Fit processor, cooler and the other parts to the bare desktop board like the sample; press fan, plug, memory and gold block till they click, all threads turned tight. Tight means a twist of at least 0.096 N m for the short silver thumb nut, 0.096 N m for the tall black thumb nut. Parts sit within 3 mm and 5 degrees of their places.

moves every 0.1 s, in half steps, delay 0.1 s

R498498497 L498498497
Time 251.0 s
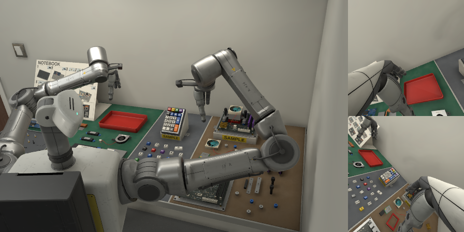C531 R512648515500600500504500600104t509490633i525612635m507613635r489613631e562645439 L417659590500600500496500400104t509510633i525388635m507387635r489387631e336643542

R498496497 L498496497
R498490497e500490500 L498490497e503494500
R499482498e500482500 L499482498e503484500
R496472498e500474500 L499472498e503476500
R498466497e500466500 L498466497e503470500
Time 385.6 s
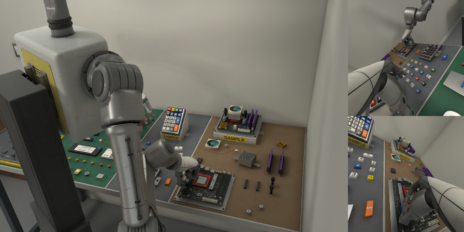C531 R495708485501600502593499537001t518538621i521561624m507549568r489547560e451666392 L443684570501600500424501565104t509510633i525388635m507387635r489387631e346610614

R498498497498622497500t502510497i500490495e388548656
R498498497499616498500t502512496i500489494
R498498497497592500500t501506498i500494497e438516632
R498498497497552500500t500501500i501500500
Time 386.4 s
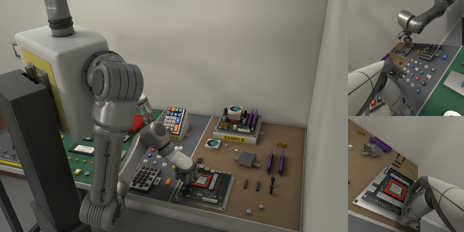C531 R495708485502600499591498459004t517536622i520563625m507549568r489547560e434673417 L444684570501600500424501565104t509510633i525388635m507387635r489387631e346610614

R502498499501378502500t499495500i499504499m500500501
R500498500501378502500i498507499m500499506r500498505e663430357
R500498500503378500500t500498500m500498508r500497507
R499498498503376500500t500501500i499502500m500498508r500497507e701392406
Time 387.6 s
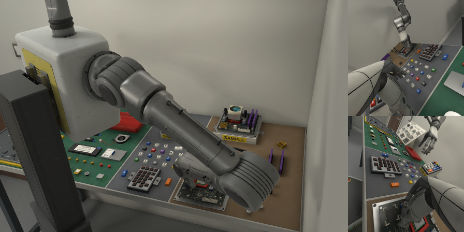C531 R495709486501600502453499588009t517533622i518569623m507547580r489543571e532619390 L444684570500600500424500565104t509510633i525388635m507387635r489387631e346610614

R496494501498394504500e588434641
R496494501498390504500
R496494501497384502500
R494494502497380502500
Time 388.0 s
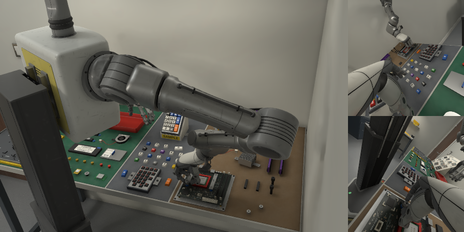C531 R496709486499600502406499533009t517533622i518569623m507547580r489543571e549607415 L444684569500600500424500565104t509510633i525388635m507387635r489387631e346610614

R493494500496378501500
R494494499497378500500
R495496496497378500500
R496498498497380500500
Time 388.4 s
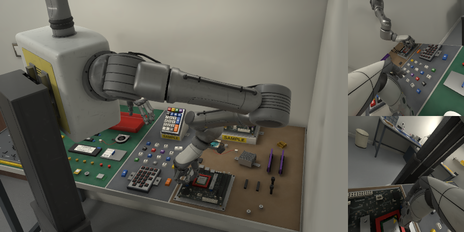C531 R495708486499600500412499452009t517533622i518569623m507547580r489543571e553606443 L444684570500600500424500565104t509510633i525388635m507387635r489387631e346610614

R496498498497380500500e478500630
R496498498499380498500
R498498497499378498500
R496500495499378498500
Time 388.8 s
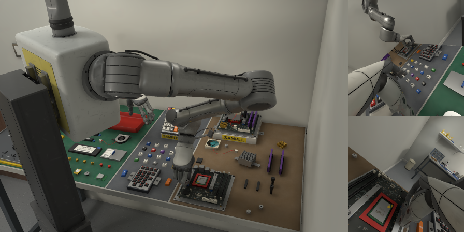C531 R494708486500600499488499401009t517533622i518569623m507547580r489543571e547607472 L444684570500600500424500565104t509510633i525388635m507387635r489387631e346610614

R498498494499382498500
R498498494499412498500
R498498494499450498500
R499500496499478498500
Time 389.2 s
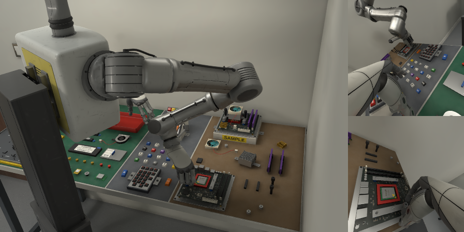C531 R494708486501600499552498414009t517533622i518569623m507547580r489543571e542607484 L443684570501600500424501565104t509510633i525388635m507387635r489387631e346610614

hold
hold
hold
hold
R501500494t500501500i500499500
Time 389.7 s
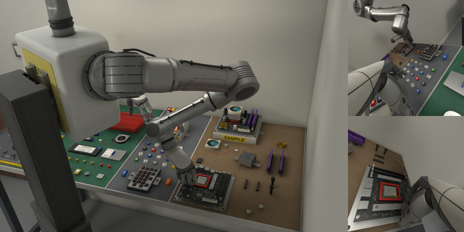C531 R494708486502600498560498420009t517533622i518569623m507547580r489543571e541608486 L444684570501600500424501565104t509510633i525388635m507387635r489387631e346610614

Rt501504500i501495500
hold
Rt501504500i501495500
Rt500499500i500495500
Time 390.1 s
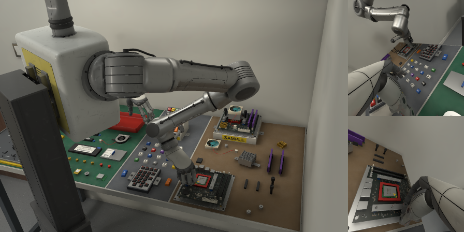C531 R494708485502600498560498420004t517536622i519565624m507547580r489543571e541608486 L444684570501600500424501565104t509510633i525388635m507387635r489387631e346610614

Ri500495500
Rt501506498i501494497
Rt502519493i504483490m500500497r500500498
R499498498500508500500t502522492i504481488r500500497
R500498500500544500500t501515495i503487493m500500496r500500497
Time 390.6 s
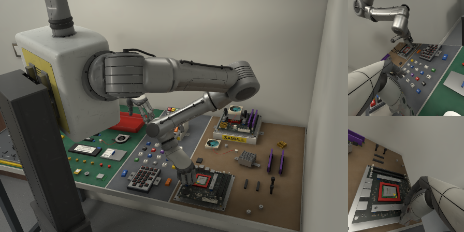C531 R494708485502600498560498420001t518537621i519561623m507547579r489543570e541608486 L444684570501600500424501565104t509510633i525388635m507387635r489387631e346610614

R500498500500584500500t501516494i503485492m500500497r500500497
R503498500503608500500t502518493i503483490m500500497r500500497
R503498500501612502500t502521491i503480488m500500497r500500497
R503498500501612502500t503524489i505477486m500500497r500501497
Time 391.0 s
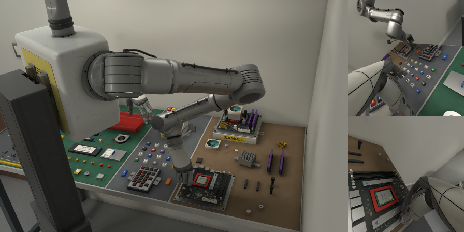C531 R494708486501600498515498401000t518538622i519562623m507547574r489544566e545607477 L443684570501600500424501565104t509510633i525388635m507387635r489387631e346610614

R503500500500614500500t503527487i506475483m500500497r500501497
R504500499500614500500t503530484i506472480m500500497r500501497
R505498496501612502500t504532483i507471478m500500497
R505498496501612502500t504532483m500501498r500501498e513490382
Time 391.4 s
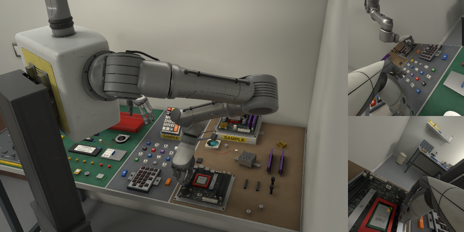C531 R494708486499600498440498420000t518539622i519561623m507547570r489545562e551607457 L444684570501600500424501565104t509510633i525388635m507387635r489387631e346609614

R505498496500614500500t504531483m500501498
R505498494500614500500t504531483m500501499r499502499
R505498494500612500500t504531483
R504498492501604502500t504531483
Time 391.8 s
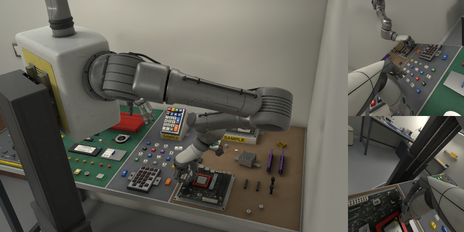C531 R495708486499600500401499486000t518539622i519562623m507548568r489546560e552606432 L444684570501600500424501565104t509510633i525388635m507387635r489387631e346610614

R504498492501596502500t504531483
R502500493503590500500t504531483
R500500493502590499500t504531483
R500500493503590500500t504531483
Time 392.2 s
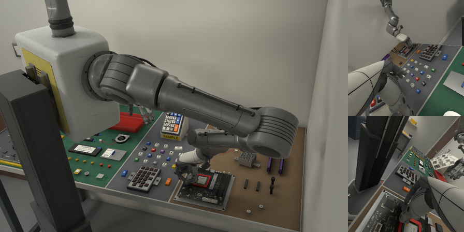C531 R495708486499600501419498558000t518540622i519562623m507548568r488547560e542612402 L444684570501600500424501565104t509510633i525388635m507387635r489387631e346610614

R500498493501590502500t504531483
R497498492501590502500t504531483
R498498494502590499500t504530482
R496498495502592499500t504531482
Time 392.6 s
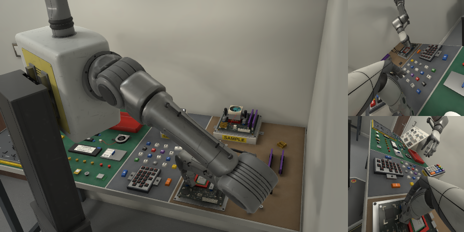C531 R495708486499600501461498592000t518540622i519562623m507548568r488547560e525625384 L444684570501600500424501565104t509510633i525388635m507387635r489387631e346610614

R496498495500592497500t504531483
R496498495502592499500t503531483
R496498495502592499500t503531483
R496500495500592497500t503531482
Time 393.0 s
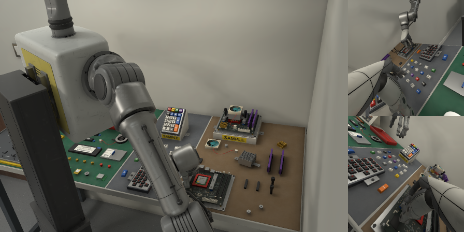C531 R495708486500600502522498597000t518540622i519562623m507548568r488547560e490645373 L444684569501600500424500565104t509510633i525388635m507387635r489387631e346610614

R496500495499586498500t503531482
R496500495500558500500t503531482i506470479
Rt504531482
Rt504530482
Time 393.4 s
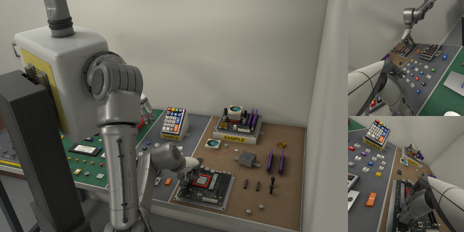C531 R496708485501600501570498572000t518540622i519562623m507548568r488547560e456659381 L444684570501600500424501565104t509510633i525388635m507387635r489387631e346610614

Rt503531482
R494498499500506497500t503531482
R496498501500536497500t503530482
R494498502500568500500t503530482
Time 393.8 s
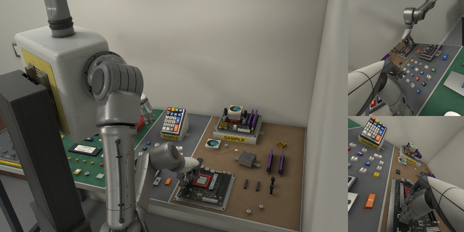C531 R496708485501600502572498569000t518540622i519562623m507548568r488547560e454660382 L444684569500600500424500565104t509510633i525388635m507387635r489387631e346610614

R494500502500586500500t503531482e373536605
R492500503500584500500t503531482e427530593
R492498506500554497500t504530483e477520556
R494498509502522499500t504530483i507472479e497510527
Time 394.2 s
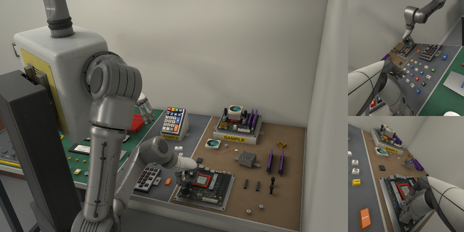C531 R495708484502600500597498525000t518541622i519560623m507548568r488547560e433666398 L443684569501600500424500565104t509510633i525388635m507387635r489387631e346610614

R497498510t504530483
Rt504530483
R497498510499500498500t503523488i505478485
Rt501508497i502492496
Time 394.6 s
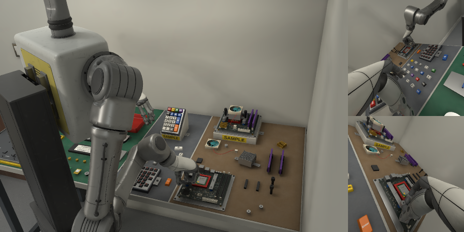C531 R495708483502600501599498515000t518541622i519560623m507548568r488547560e433667400 L444684569500600500424500565104t509510633i525388635m507387635r489387631e346610614

Rt500499500i500500501
Ri500501500
hold
Rt500500499i500500499
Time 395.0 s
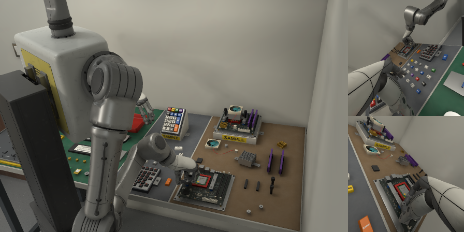C531 R495708484502600500599498515001t518538622i519562624m507548568r488547560e433667401 L444684570500600500424500565104t509510633i525388635m507387635r489387631e346610614

Rt500498499i500501499
Rt499494500i499506499m500499504r500498503
Rt499493500i499507499m500499506r501497507
Rt499495500i499506500m500500506r501497507
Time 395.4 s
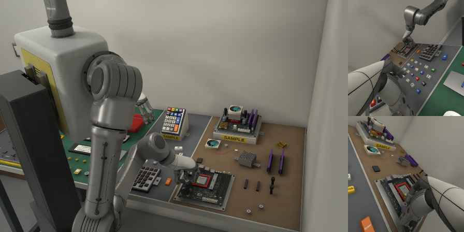C531 R495708485502600500599498515005t517535622i519565623m507548569r488546561e433667401 L444684570501600500424501565104t509510633i525388635m507387635r489387631e346610614

R499496498t500498500i500502501m499500507r500499506
R499478498m499500506r500500504e521502495
R502462496500494500500r500500503e546502481
R517462485500462500500m500500502r500500502e588486434
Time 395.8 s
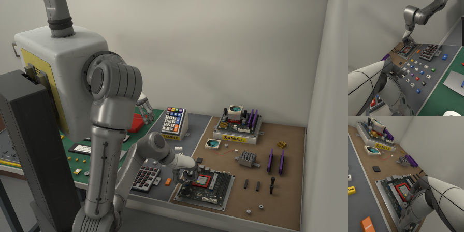C531 R495707485503600500599497515012t516531622i518571624m507547578r489544569e434668401 L443684570501600500424501565104t509510633i525388635m507387635r489387631e346610614

R532474476500424500500e632458386
R542488469501400502500m500500501e676420357
R545494467501392502500e705382363
R542498467501388502500e722348388
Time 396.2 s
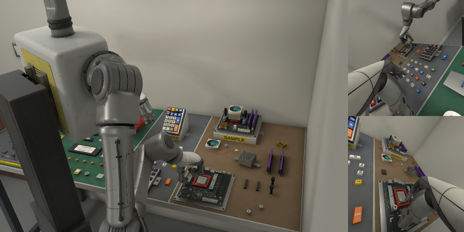C531 R501701481502600501577498563012t516531622i518571624m507547580r489544571e469654375 L444684570501600500424501565104t509510633i525388635m507387635r489387631e346610614

R542498469501386502500e727322429
R542498469501386502500e724304475
R544496468501392502500e705306519
R540494471502408503500e659338545
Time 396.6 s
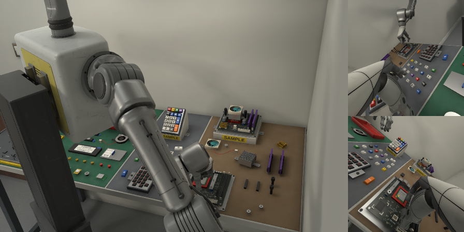C531 R508702476502600501518498598012t516531622i518571624m506547580r489544571e503627367 L444684569500600500424500565104t509510633i525388635m507387635r489387631e346610614

R535494477501426504500e616380557
R527496480500436503500e593404563
R526498481500438500500e583416570
R527496480500438500500e571432574
